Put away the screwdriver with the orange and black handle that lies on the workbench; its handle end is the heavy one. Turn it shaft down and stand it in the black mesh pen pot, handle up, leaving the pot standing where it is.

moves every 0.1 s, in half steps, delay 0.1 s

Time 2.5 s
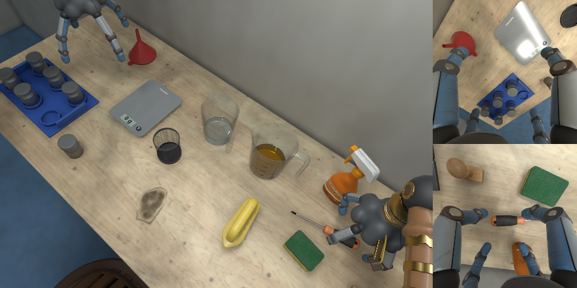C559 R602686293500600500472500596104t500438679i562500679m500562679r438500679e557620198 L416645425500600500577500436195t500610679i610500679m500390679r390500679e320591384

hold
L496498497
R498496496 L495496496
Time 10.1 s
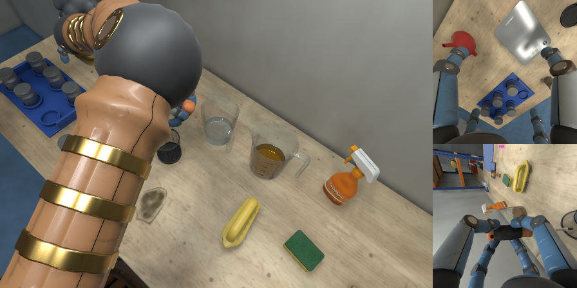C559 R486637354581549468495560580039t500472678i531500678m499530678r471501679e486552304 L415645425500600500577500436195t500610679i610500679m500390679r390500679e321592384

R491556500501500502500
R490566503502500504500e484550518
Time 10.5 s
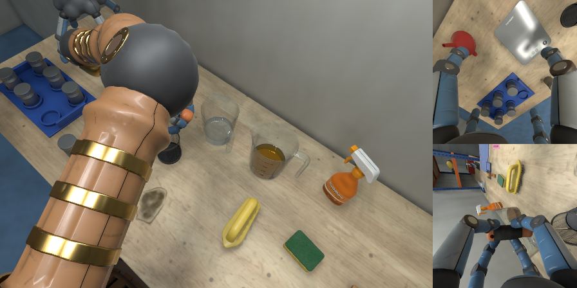C559 R484649355580550468494560580039t500472678i531500678m500530678r471500679e484560307 L415645425500600500577500436195t500610679i610500679m500390679r390500679e321592384

R489562501500498504500e486550512
R489552501502500504500e483544511
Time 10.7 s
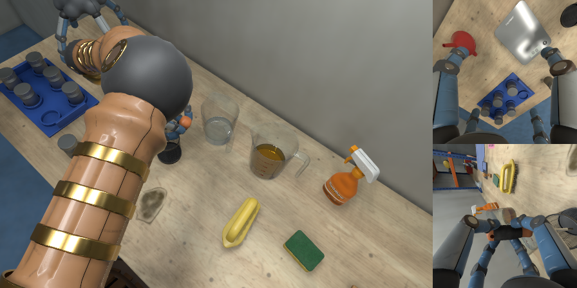C559 R482657356580551468494560580039t500472678i531500678m500530678r471500679e482566308 L415645425500600500577500436195t500610679i610500679m500390679r390500679e321592384

R491538500e486534508
R495528498e489524504 L500498496
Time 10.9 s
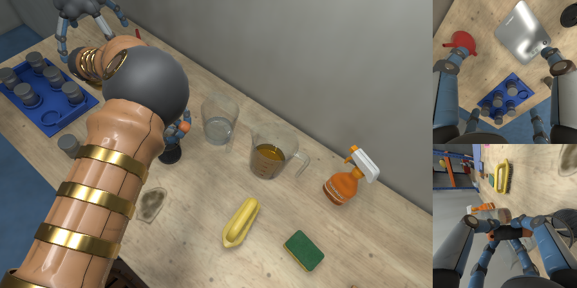C559 R481663356579552468493560580039t500472678i531500678m500530678r471500679e481570309 L415645425500600500577500436195t500610679i610500679m500390679r390500679e321591384

R496516497501498502500e491518505
R496508497
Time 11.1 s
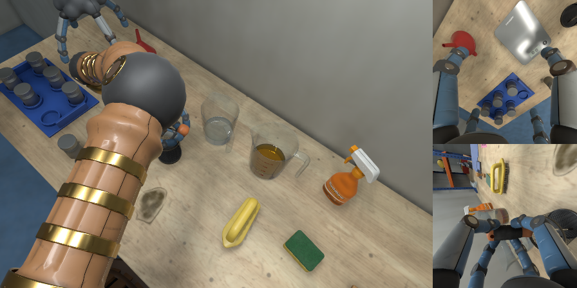C559 R481667356579552468493560580039t500472678i531500678m500530678r471500679e480573310 L415645425500600500577500436195t500610679i610500679m500390679r390500679e321592384

R498502496501500502500i469506482m506469482
hold
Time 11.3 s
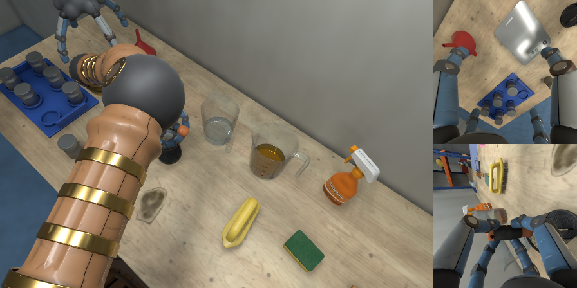C559 R480668357579552469493560580039t500472678i531500678m500530678r471500679e480574310 L415645425500600500577500436195t500610679i610500679m500390679r390500679e321591384

hold
Rt500514493i476504488m504476488r524496487
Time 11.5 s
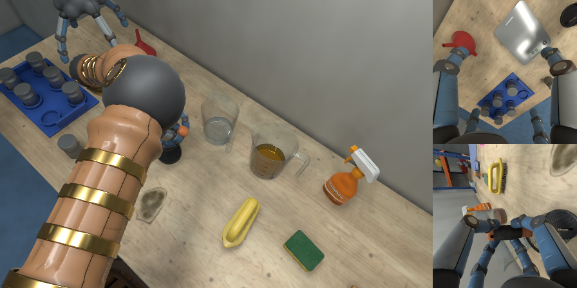C559 R480668356579553469492559580039t500472678i531500678m500530678r471500679e480574310 L415645425500600500577500436195t500610679i610500679m500390679r390500679e321592384

R499498498t500505498i491502497m502491497r509499496
R497498499t500499500i501500500m500501500r499500500
R496498497t500499500r499500500
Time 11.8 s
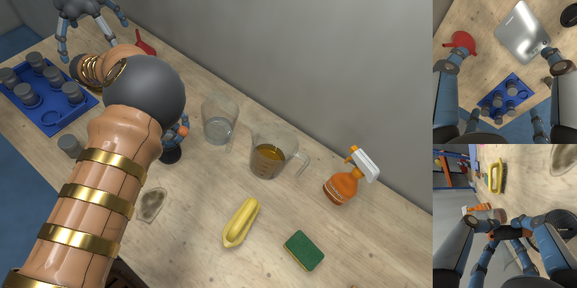C559 R480668357579553469492559580040t500471678i531500679m499531679r471500679e480574310 L415645425500600500577500436195t500610679i610500679m500390679r390500679e321592384

Rt500499499i501501499m500501499r499500499
R498498496t500498499i502501499m501502499r499500499
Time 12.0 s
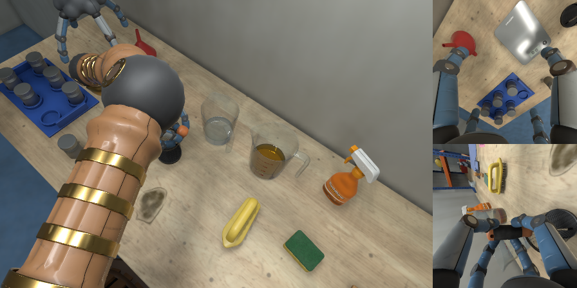C559 R480668357579553469492559580043t500470678i532499679m499532679r469501679e479574310 L415645425500600500577500436195t500610679i610500679m500390679r390500679e321592384

R496498497t500494500i505501500m501505500r494500500
R495498498t500488501i512501500m501512500r488499500
